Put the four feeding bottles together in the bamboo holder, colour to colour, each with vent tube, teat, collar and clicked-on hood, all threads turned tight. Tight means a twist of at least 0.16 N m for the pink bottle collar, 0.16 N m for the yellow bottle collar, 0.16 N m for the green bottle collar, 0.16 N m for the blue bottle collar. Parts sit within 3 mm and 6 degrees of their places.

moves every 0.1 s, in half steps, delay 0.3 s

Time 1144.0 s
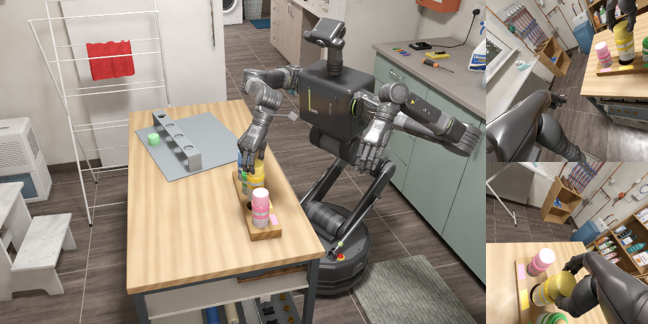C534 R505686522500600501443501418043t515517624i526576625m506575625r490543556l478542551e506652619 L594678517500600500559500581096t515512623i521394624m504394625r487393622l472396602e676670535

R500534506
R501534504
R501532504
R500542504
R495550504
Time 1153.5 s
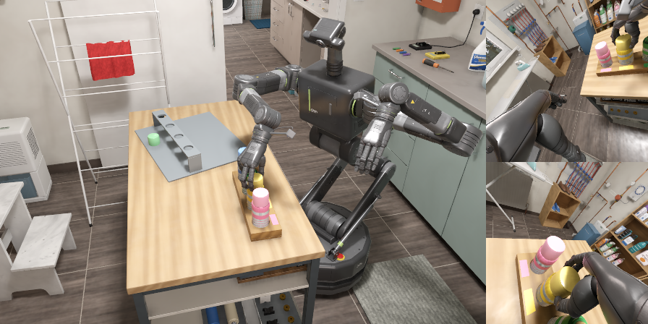C534 R505703523500600492444493418049t517516624i527582626m505578625r490543556l478542551e498661624 L594678517500600500559500581096t515512623i521394624m504394625r487393622l472396602e676670535

R504464494i499497500m500499500r500500502l500500502
R501480497504500500500i499496500r500500502l500500502
R501490502m500499500
Rr500500502
Rr500500502l501500501
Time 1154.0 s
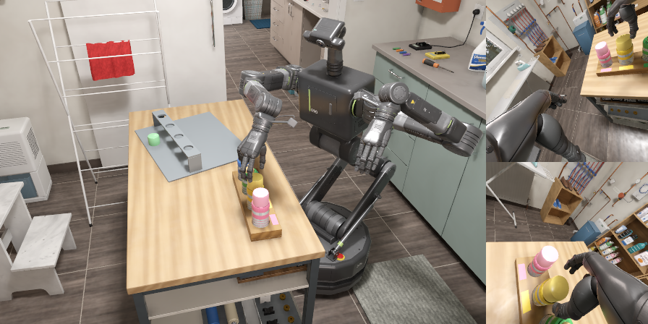C534 R505691521500600499444499417067t516506624i524589626m506587625r490540562l478540556e505654620 L594678517500600500558500581096t515512623i521394624m504394625r487393622l472396602e676670535

Rr500500502l501500501
Rr500500502
Rl500499501
hold
Rt499507501i500495500m500494500
Rt499513501i500490500m500489500
R500498504t500513500i500489500m500488500
Rt500510500i500488500m500488500
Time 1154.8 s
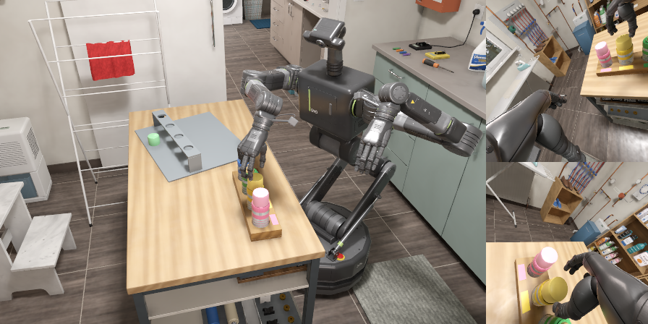C534 R505690521500600500444500417064t516507624i524586626m506587625r490540566l479539559e506654619 L594678517500600500559500581096t515512623i521394624m504394625r487393622l472396602e676670535

R500500504t500510500i500487500m500488500
Rt500510500i500489500m500489500
Rt500509500m500495500
R501498502t500505500m500497500
R501500502t500504499i500496499m500497499
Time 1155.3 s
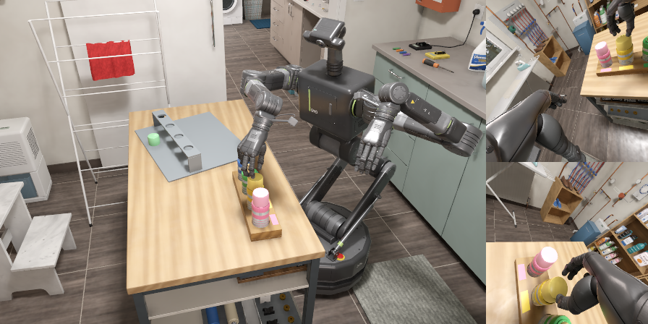C534 R505690521500600500444500417036t515521625i524572626m506572625r490540566l478539559e505654620 L594678517500600500559500581096t515512623i521394624m504394625r487393622l472396602e676670535

Rt500501500i500499500m500499500
hold
R500498504t500499500
hold
R500500504
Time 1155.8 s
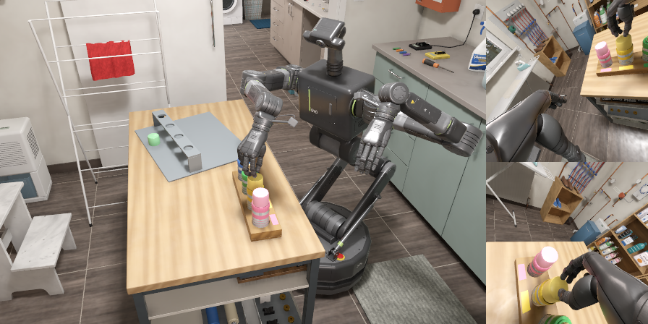C534 R505690521500600500443500417015t515532624i524561625m506562625r490540566l478539559e505654619 L594678517500600500559500581096t515512623i521394624m504394625r487393622l472396602e676670535

hold
R501500502
R501502502
R501506502
R500508504
R500510504
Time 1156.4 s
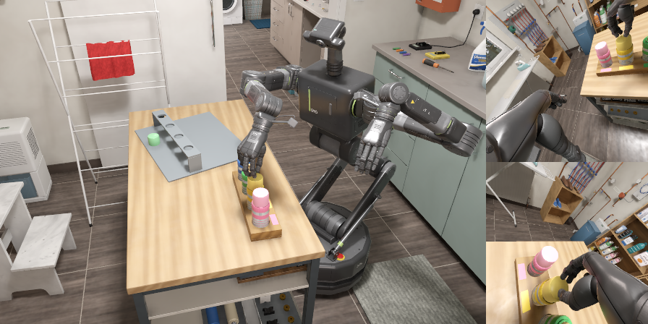C534 R505691521500600500443500418017t515531624i524562626m506563625r490540566l478539559e505654620 L594678517500600500559500581096t515512623i521394624m504394625r487393622l472396602e676670535

R500512504
R501516504
R501522502
R501526502
R499530503
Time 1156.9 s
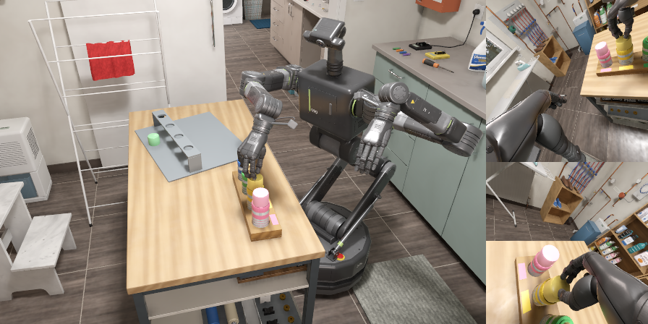C534 R505692521499600499444499417017t515531624i524562626m506563625r490540566l478539559e505655620 L594678517500600500559500581096t515512623i521394624m504394625r487393622l472396602e676670535

R499534503504500499500
R498534501
Rt500499501i500500499m500499500
hold
hold
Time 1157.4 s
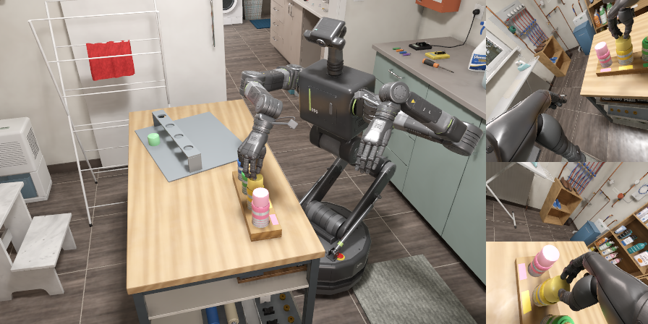C534 R505693521500600498443498418017t515531624i524563626m506563625r490540566l478539559e504655620 L595678518499600500559500581096t515512623i521394624m504394625r487393622l472396602e676670535

Rt500500501
Rt501507499i499498500m500496499r500500499l501500499
R498522501t501513496i499494499m500493498r500500497l501500497
R497508499t502515495i499493498m500492497
R495490498t501509497i500496499m500496498r500500497
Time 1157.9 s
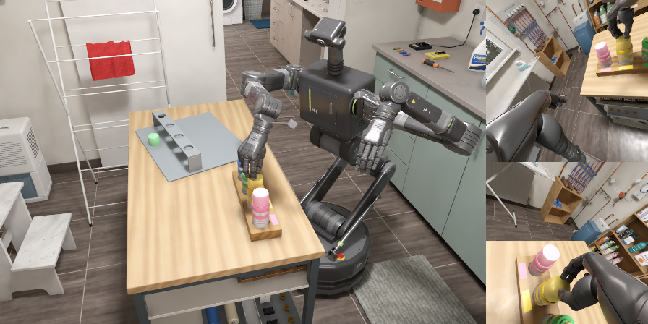C534 R505693522500600499443499418016t515531624i524563625m506563625r490540566l478539559e505656619 L595678518499600500559500581096t515512623i521394624m504394625r487393622l472396602e676670535

R497478499t500500501i500500501m500501500r500500497l501501497
R499474503t499486504i501507502m500507503r500500502l500500502
R502484506r500500502l500500502
Rl500499503
Rr500500502l500500502
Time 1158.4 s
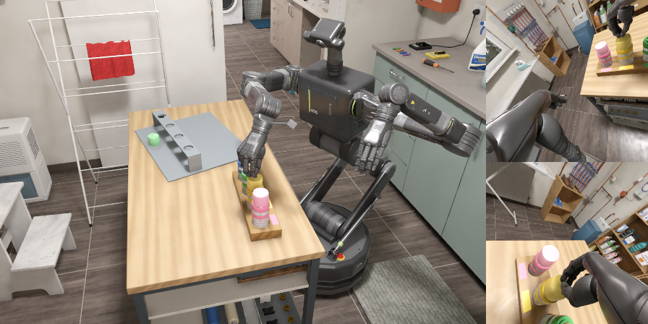C534 R505692521500600501443501418000t516545620i523557623m506556622r490540563l479539556e506655619 L594679517500600500558500581096t515512623i521394624m504394625r487393622l472396602e676670535

hold
R501498502
R495498510500502500500t500496500i500504500m500505500
R479498529500508500500t500490500i500510500m500510500 L501496504
R454500553500516500500t500485500i500515500m500515500
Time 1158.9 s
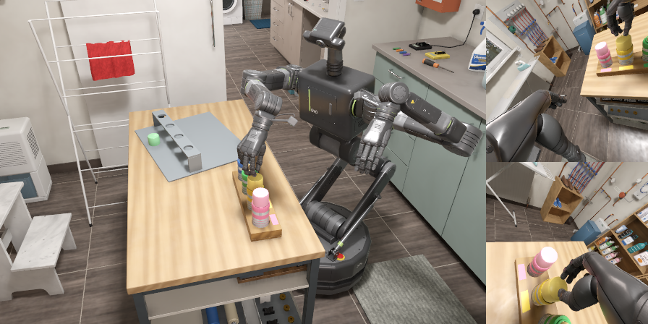C534 R505690521500600500443500418016t515531624i524563625m506562625r490540565l479539559e506654619 L594678517500600500559500581096t515512623i521394624m504394625r487393622l472396602e676670535

R427504580500524500500t500483500i500517500m500517500
R411510599500528500500t500483500i500516500m500517500
R403514606500532500500m500511500
R402514609500532500500
R404512608500532500500
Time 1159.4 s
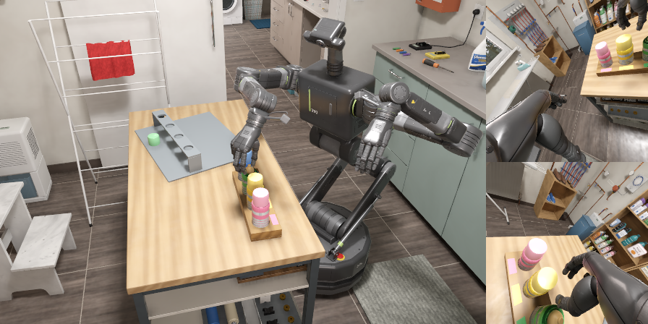C534 R497690530500600500436500423045t515517624i524578625m506578625r490540566l479539559e497653627 L595678517500600500559500581096t515512623i521394624m504394625r487393622l472396602e676670535

R404512608502532499500
R402512609502534499500
R402514609502534499500
R404512608500532500500
R402512609500532500500
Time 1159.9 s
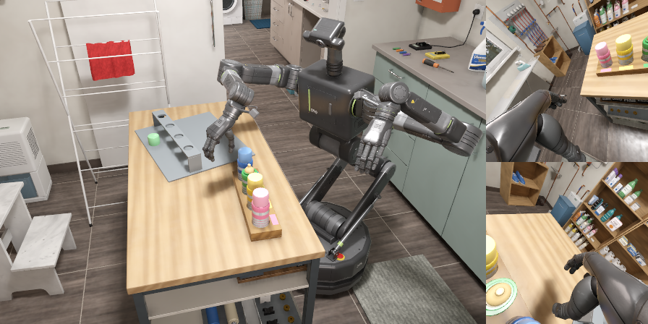C534 R473694556500600500417500444067t515505624i524588625m506588625r490540566l479539559e481653649 L594678517500600500559500581096t515512623i521394624m504394625r487393622l472396602e676670535

R402512609500532500500
R404514608502532499500
R404514608502532499500
R404512608500532500500
R404512608500532500500
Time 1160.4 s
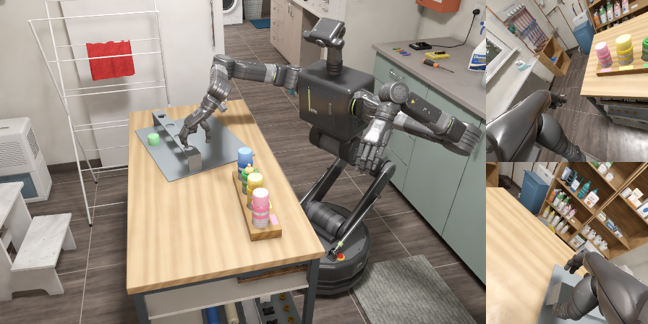C534 R448697583500600500405500469068t515505624i524588625m506588625r490540566l479539559e473656670 L594678517500600500559500581096t515512623i521394624m504394625r487393622l472396602e677670536

R402512609500534500500
R402512609500534500500
R402512609501534502500
R404514608501532502500
R405520606501532502500
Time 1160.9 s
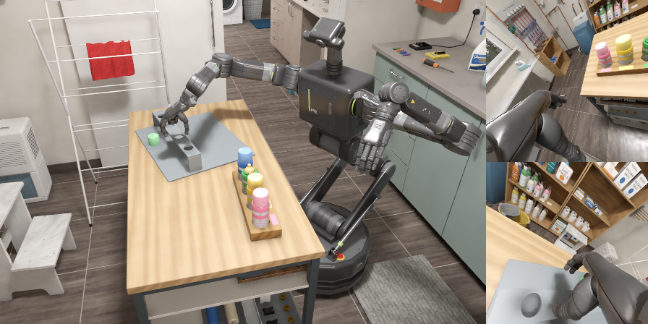C534 R426701606501600500400501494068t515505624i524588625m506588625r490540566l479539559e472659686 L594678517500600500559500581096t515512623i521394624m504394625r487393622l472396602e677670536

R411534599500536500500
R423548586501536502500
R453556556501528502500
R479548525501518502500
R496530506
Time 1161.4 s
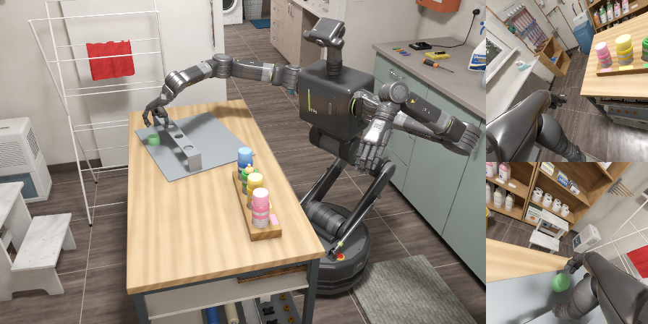C534 R400706635501600500403501526068t515505624i524588625m506588625r490540566l479539559e471663693 L594678517500600500559500581096t515512623i521394624m504394625r487393622l472396602e677670536

R501516502501504502500
hold
hold
R500498500 L501498502
hold
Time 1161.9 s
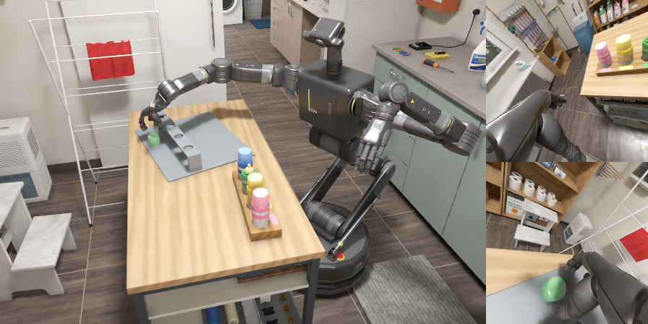C534 R393717643500600500408500540068t515505624i524588625m506588625r490540566l479539559e471668691 L594678517500600500559500581096t515512623i521394624m504394625r487393622l472396602e677670536

hold
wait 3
R502498499
R504498499
hold
hold
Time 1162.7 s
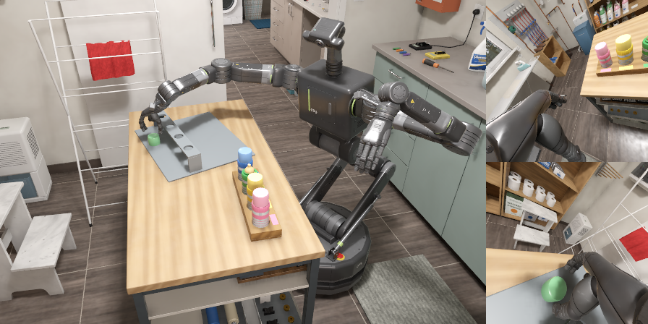C534 R393717642500600500408500540068t515505624i524588625m506588625r490540566l479539559e471668691 L594678517500600500559500581096t515512623i521394624m504394625r487393622l472396602e677670536

hold
R501516502
R501536502
R501546502
R501540502
R501522502
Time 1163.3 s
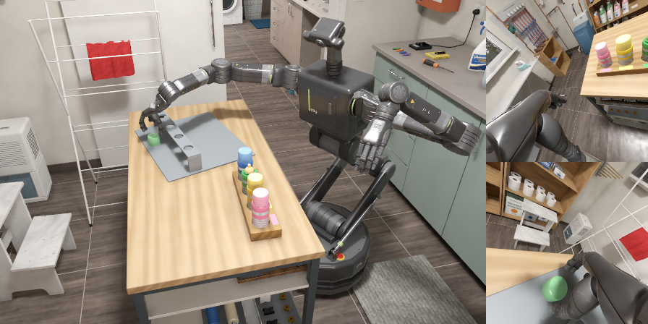C534 R393718642500600500408500540068t515505624i524588625m506588625r490540566l479539559e471668691 L594678517500600500559500581096t515512623i521394624m504394625r487393622l472396602e677670536

R501508502
hold
hold
Rt500507500i500494500m500495500
hold
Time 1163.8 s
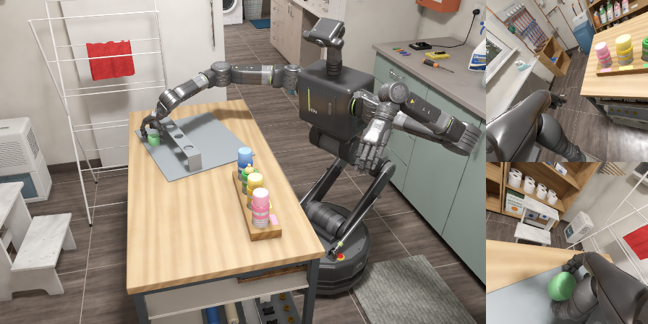C534 R393726642500600500408500540068t515505624i524588625m506588625r490540566l479539559e470671690 L594678517500600500559500581096t515512623i521394624m504394625r487393622l472396602e677670536

Ri500494500m500495500
Rt500505500i500494500m500495500
Rt500504500m500495500
Rt500504500i500495500m500495500
Rt500504500i500495500m500495500
Rt500499500i500501500m500495500
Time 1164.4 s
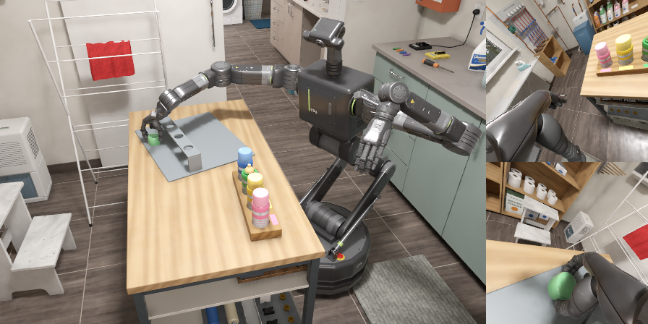C534 R393726642500600500408500540054t515512624i524581625m506582625r490540566l479539559e470672690 L594678517500600500559500581096t515512623i521394624m504394625r487393622l472396602e677670536

Rt500501500i499500500m500499500
Rt501520497i499491499m500492498r500501499l500500499
Rt503539489i498481496m500484494r500500497l500500497
Rt505550481i498475494m499476491l501500497
R503482501t505548481i498475493m499476491r500500497
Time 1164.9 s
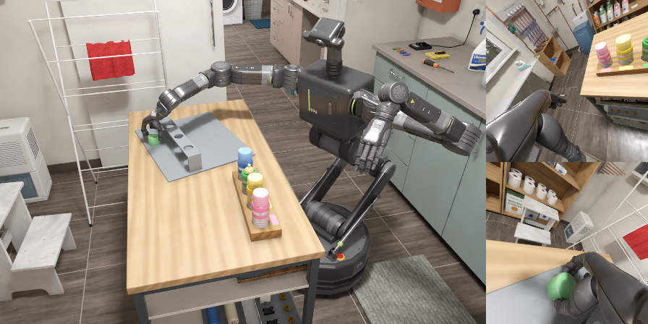C534 R393726642500600500408500540049t515513624i523578625m506577626r490540566l479539559e470671690 L594678517500600500559500581096t515512623i521394624m504394625r487393622l472396602e677670536

R501454502499496498500t505549480i497473493m499474490r500500497l501501498
R506418498499488498500l501501498
R515388490500478500500r500500497l500500498
R537386467500470500500r500500497l500500498
R565410440500468500500e506460511
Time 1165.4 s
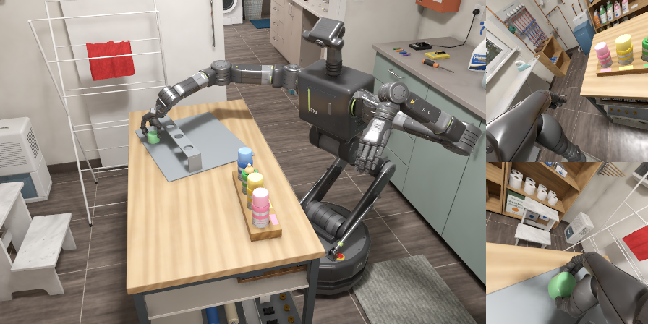C534 R393721642500600500408500538044t515517624i523576625m506576625r490540561l479540555e471670691 L594678517500600500559500581096t515512623i521394624m504394625r487393622l472396602e677670535

R589442418500468500500r500501498l500501498e506468504
R603462409500470500500
R604472406500472500500
R606480405499472498500r499501499l500501499
R603478404499472498500
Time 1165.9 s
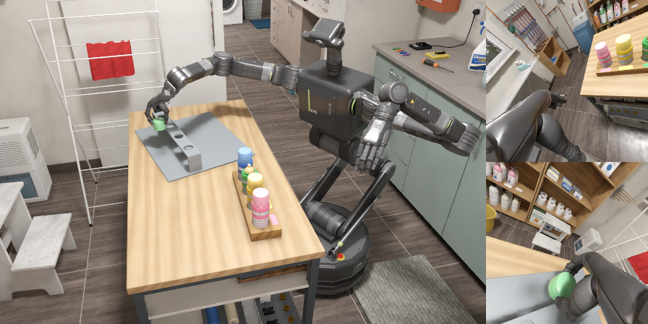C534 R407699629500600500401500514044t515517624i523576625m505576625r490540558l479540552e472661694 L594678517500600500559500581096t515512623i521394624m504394625r487393622l472396602e676671535

R604476406499472498500
R606476405500472500500r500501499
R606476405498472501500
R604476406500472500500
R602478407499474498500e513472431
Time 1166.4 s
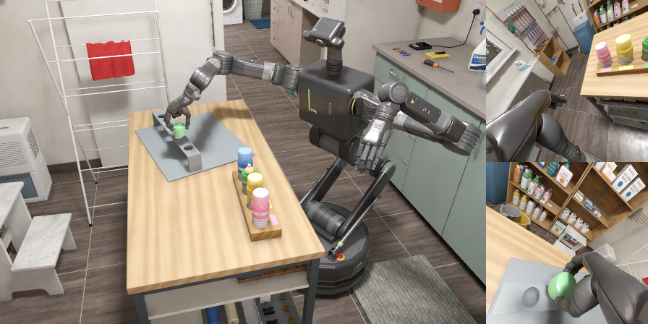C534 R433694605500600500400500490044t515517624i523576625m505576625r490542557l478541551e472657687 L594678517500600500559500581096t515512623i521394624m504394625r487393622l472396602e677670536

R604476406499472498500e517474425
R604476406499472498500
R603476409500472500500
R603478409498472501500
R603478409498472501500
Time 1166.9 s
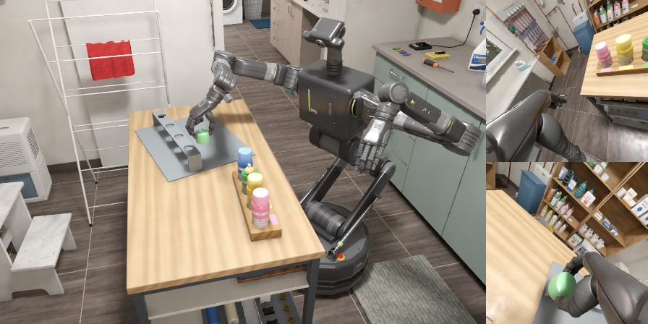C534 R459689581500600500406500467044t515517624i523576625m505576625r490542556l478541551e475651670 L594678517500600500558500581096t515512623i521394624m504394625r487393622l472396602e676670535

R604476406499472498500
R602478407499472498500
R601482409498472501500
R585494426498476501500
R560508448498480501500
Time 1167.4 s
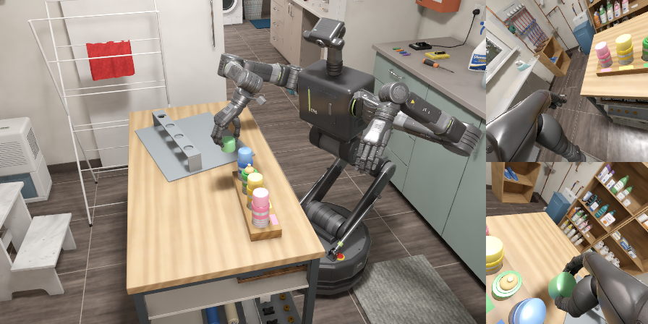C534 R482684560500600501415500447044t515517624i523576625m505576625r490542556l478541551e483647649 L594678517500600500559500581096t515512623i521394624m504394625r487393622l472396602e676670535

R533516473497486499500t504549480m500475491r500501499
R515512488498492501500
R506506498500496500500
hold
hold
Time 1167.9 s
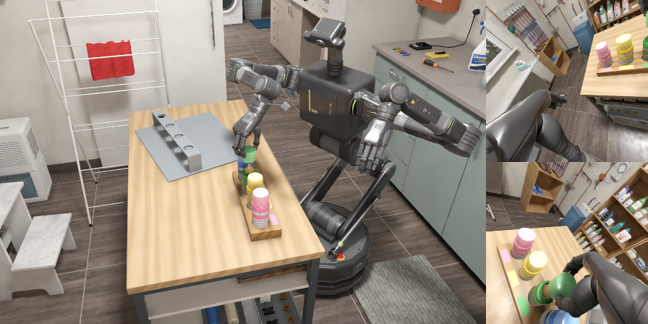C534 R501684543500600500427500431044t515517624i523576625m506576625r490543556l478541551e492647635 L594678517500600500558500581096t515512623i521394624m504394625r487393622l472396602e676670535

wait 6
R500496504
hold
hold
hold
R500514504497500497500
R500530506494500496500
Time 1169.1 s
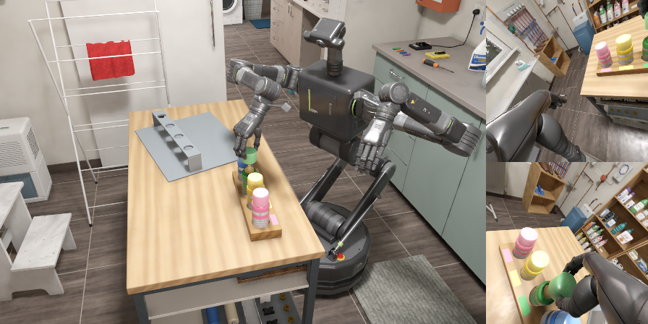C534 R501685542500600500428500431044t514517624i523576625m506576625r490543556l478541551e492648634 L594678517500600500559500581096t515512623i521394624m504394625r487393622l472396602e676670535

R500540506
R500538504
R501534502
R501530502
R501530504
R500528504t506549479
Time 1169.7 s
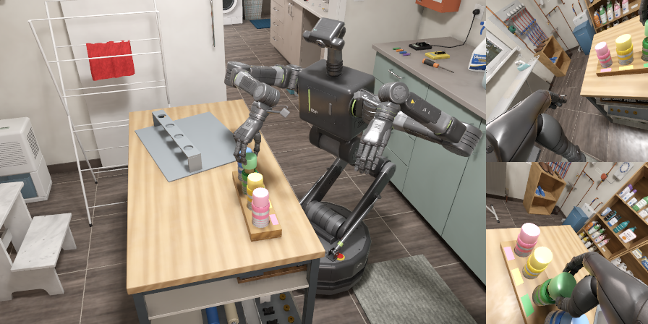C534 R501692543502600498428500431044t514517624i523576625m506576625r490543556l478541551e490652636 L594678517500600500559500581096t515512623i521394624m504394625r487393622l472396602e676670535

R499526503
R499526503
R499528503
hold
hold
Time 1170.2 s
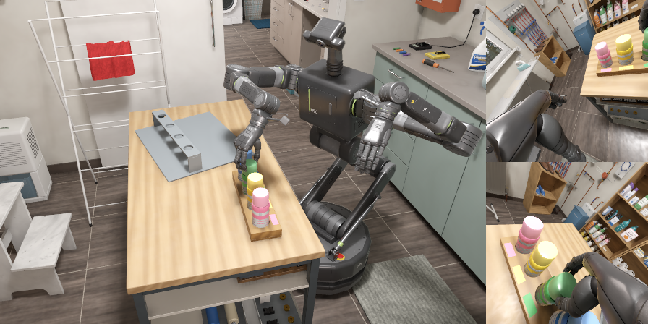C534 R501698543502600497428499431044t514517624i523576625m506576625r490543556l478541551e489655636 L594678517500600500558500581096t515512623i521394624m504394625r487393622l472396602e676670535

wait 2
R499516503t502527494i499486498m500486497
R499510503t500499500i500499500m500499500
R499504503i500501500m500501500
R499498503t500499500i500502500m500502500
R500492504t500500499i500502500m500502500
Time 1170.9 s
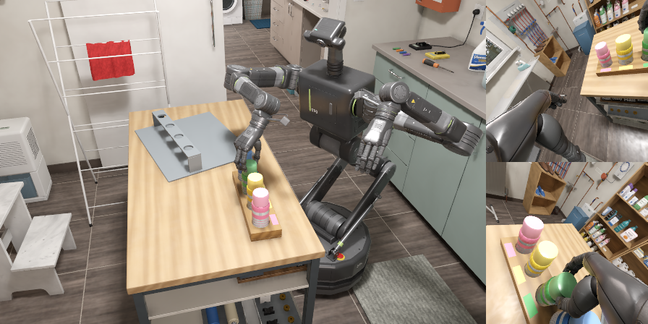C534 R501699543501600497428499431044t514517624i523576625m506576625r490543556l478541551e489655636 L595678517500600500558500581096t515512623i521394624m504394625r487393622l472396602e676670535

R501486504t500499500i500503500m500502500
R501470504t500492500i500508500m500508500r500499504l500500502
R503448503t501488500i500513500m500513500l500499503
R514420503500498500500t501491500i500509500m500509500r500498507l501498506
R534406505t501497500i500503500m500503500
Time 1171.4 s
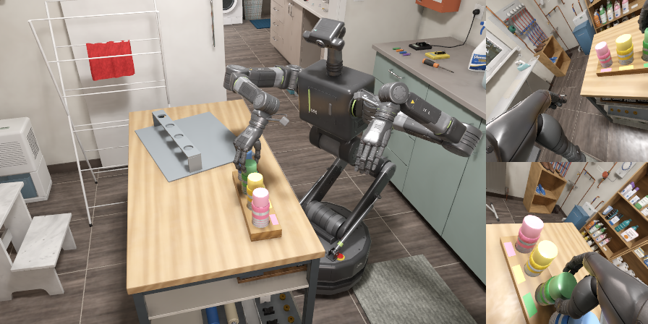C534 R501698543502600498428500431050t514514624i523579625m506579625r490543556l478541551e489654636 L594678517500600500558500581096t515512623i521394624m504394625r487393622l472396602e676670535

R569420507501496502500r500500503l500500503
R600448510r500500502l500500502
R621468510503496501500r500500502l500500502e551458470
R623476510503496501500e560450471
R621480510r500500502e562454473
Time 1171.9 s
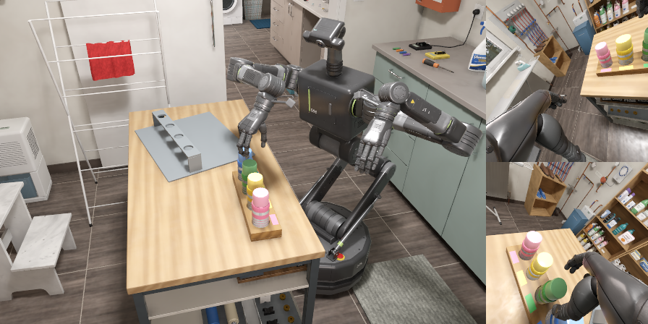C534 R505682543502600498429500430071t515504624i523589626m506590625r490541563l479539557e493645634 L594678517500600500559500581096t515512623i521394624m504394625r487393622l472396602e676670535

R613482511501498502500r500499501e567456473
R591484509500498500500e560458482
R565488508500498500500e546470487
R534492505e525486493
hold
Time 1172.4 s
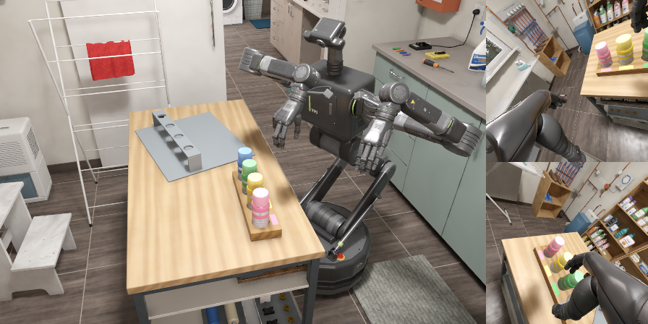C534 R537675545500600499431500428069t515504624i523589626m506589626r490541566l479539559e507634628 L594678517500600500558500581096t515512623i521394624m504394625r487393622l472396602e676670535

hold
hold
hold
hold
hold
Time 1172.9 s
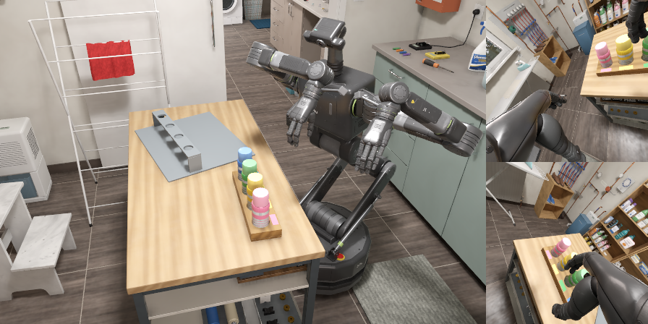C534 R546674546500600500431499427069t515504624i523589626m506589626r490540566l479539559e513630627 L594678517500600500559500581096t515512623i521394624m504394625r487393622l472396602e676670535

hold
hold
hold
hold
hold
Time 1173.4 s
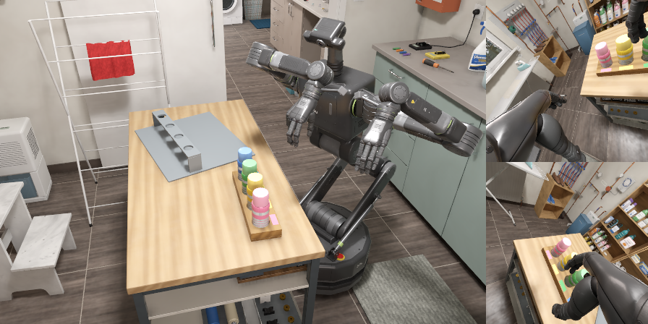C534 R546674546500600500431500427069t515504624i523589626m506589626r490540566l479539559e513630627 L594678517500600500559500581096t515512623i521394624m504394625r487393622l472396602e676670535

hold
hold
hold
hold
hold
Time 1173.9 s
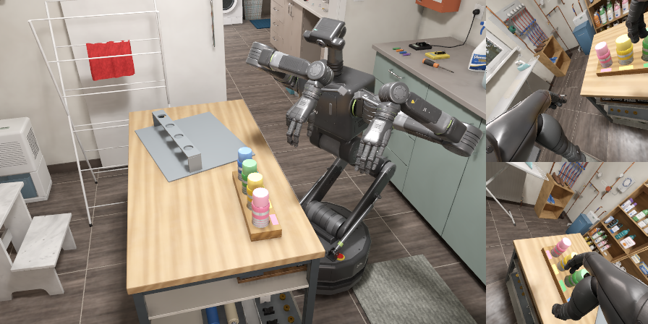C534 R546674546500600500431500427069t515504624i523589626m506589626r490540566l479539559e513630627 L594678517500600500559500581096t515512623i521394624m504394625r487393622l472396602e676670535

done
